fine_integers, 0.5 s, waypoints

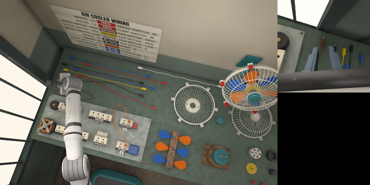R 709 398 124, 14 64 -76, 91 22 35, 22. Base. Camera 455 -116 1255, 26 6 -96, 24 -97 0
70937,39812,12408,-15541,-22317,-9293,2171,0,0,0

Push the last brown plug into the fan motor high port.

73306,41611,4211,-16191,-16007,-9016,2171,0,-6,6
